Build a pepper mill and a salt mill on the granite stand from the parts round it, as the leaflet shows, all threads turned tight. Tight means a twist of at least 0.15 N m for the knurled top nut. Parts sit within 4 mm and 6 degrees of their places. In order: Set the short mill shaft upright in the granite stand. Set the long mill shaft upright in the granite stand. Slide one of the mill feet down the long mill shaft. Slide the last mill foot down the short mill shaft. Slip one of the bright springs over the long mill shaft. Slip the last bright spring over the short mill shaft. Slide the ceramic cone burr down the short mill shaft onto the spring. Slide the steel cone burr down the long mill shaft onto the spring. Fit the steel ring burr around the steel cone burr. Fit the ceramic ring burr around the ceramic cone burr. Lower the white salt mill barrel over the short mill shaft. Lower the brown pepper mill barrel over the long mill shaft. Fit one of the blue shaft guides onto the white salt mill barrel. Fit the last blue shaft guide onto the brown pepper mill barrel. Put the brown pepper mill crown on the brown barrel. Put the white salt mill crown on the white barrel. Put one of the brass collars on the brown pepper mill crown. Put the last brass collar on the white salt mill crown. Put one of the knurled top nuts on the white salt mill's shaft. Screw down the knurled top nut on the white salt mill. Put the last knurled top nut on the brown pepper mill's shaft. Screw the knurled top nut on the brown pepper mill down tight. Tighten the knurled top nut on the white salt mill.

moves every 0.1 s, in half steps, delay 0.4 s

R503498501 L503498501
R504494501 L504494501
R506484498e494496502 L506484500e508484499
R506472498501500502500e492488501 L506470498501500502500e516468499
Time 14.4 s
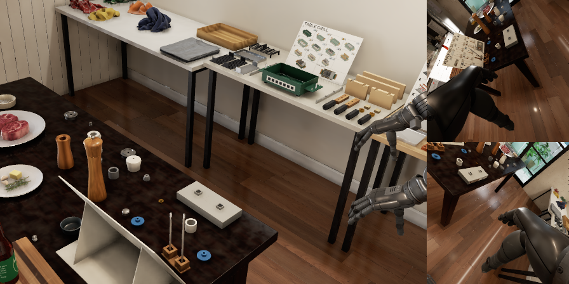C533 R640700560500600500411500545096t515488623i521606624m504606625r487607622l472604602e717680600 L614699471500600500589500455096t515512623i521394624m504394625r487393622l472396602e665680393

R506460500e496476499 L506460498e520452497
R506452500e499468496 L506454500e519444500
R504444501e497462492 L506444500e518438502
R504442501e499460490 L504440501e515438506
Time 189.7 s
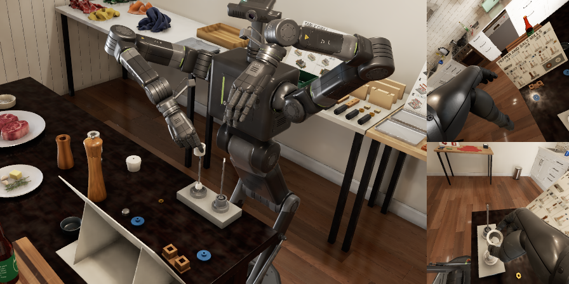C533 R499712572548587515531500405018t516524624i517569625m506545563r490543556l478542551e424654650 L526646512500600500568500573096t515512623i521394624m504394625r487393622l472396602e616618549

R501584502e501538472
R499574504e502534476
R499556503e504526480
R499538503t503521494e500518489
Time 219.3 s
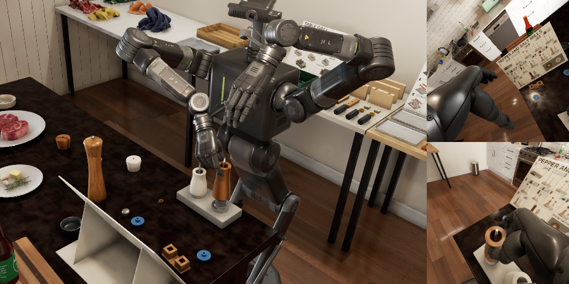C533 R519723554549587490480500402026t514518624i514573625m507545562r490543556l478542551e439650621 L525646512500600500568500573096t515512623i521394624m504394625r487393622l472396602e616618549

R499518503
R499510503
hold
hold
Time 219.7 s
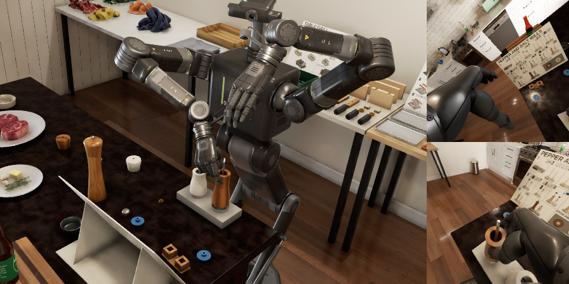C533 R519729554549587490479500402026t514518624i514573625m507545562r490543556l478542551e438656620 L526646512500600500568500573096t515512623i521394624m504394625r487393622l472396602e616618549

Rt501513498i502487498
Rt500499500i500499500
Ri500501500
Rt500499500i500501500
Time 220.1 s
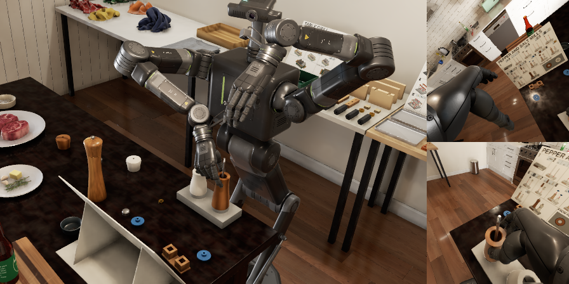C533 R519731554549587490479500402027t515518624i515574625m507545562r490543556l478542551e438657619 L526646512500600500568500573096t515512623i521394624m504394625r487393622l472396602e616618549

Rt500499500i500502500
Rt500498500i500502500
Rt500494500i500507500m500499504r500499504l501498502
Rt500496500m500498507l500499503
Rm500499508r500498507l501498505
Rm500500506
R497494503m500500505r500501503l500500502
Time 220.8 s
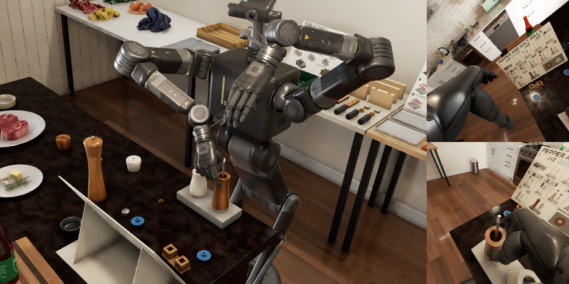C533 R519731554549587490479500402032t515514624i515577625m507545562r490543556l478542551e438657619 L526646512500600500568500573096t515512623i521394624m504394625r487393622l472396602e616618549

R495486504t500501500r500500502l500500502
R487470505r500500502
R479450507r500499502
R473446488t501502500i501498500l501500502
